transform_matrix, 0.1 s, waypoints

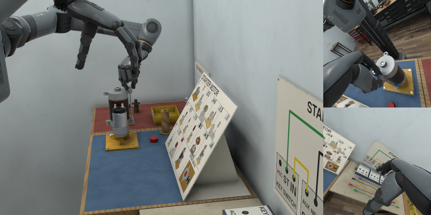R 501 -220 1285, 0 0 -100, 100 0 0, 96, tips 17 -13 122, 29 106 123, 6 107 125, -18 107 121. L 446 430 1063, 1 -1 -100, 70 71 0, 0, tips 17 -35 123, 25 -58 125, 6 -43 66, -13 -41 58. Base. Camera 675 -1080 1461, -7 95 -31, 100 6 -5
right matrix: 0.000 1.000 0.000 0.501 1.000 0.000 0.000 -0.220 0.000 0.000 -1.000 1.285; gripper: 0.096; thumb: 0.017 -0.013 0.122; index: 0.029 0.106 0.123; middle: 0.006 0.107 0.125; ring: -0.018 0.107 0.121
left matrix: -0.713 0.701 0.012 0.446 0.701 0.713 -0.008 0.430 -0.014 0.003 -1.000 1.063; gripper: 0.000; thumb: 0.017 -0.035 0.123; index: 0.025 -0.058 0.125; middle: 0.006 -0.043 0.066; ring: -0.013 -0.041 0.058
base: 0.000 0.000 0.000

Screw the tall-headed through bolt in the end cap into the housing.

right matrix: 0.000 1.000 0.000 0.502 1.000 0.000 0.000 -0.220 0.000 0.000 -1.000 1.285
left matrix: -0.714 0.700 0.015 0.447 0.700 0.714 -0.007 0.429 -0.016 0.005 -1.000 1.063; gripper: 0.007; thumb: 0.017 -0.031 0.123; index: 0.025 -0.064 0.125; ring: -0.013 -0.041 0.059
base: 0.000 0.000 -0.001
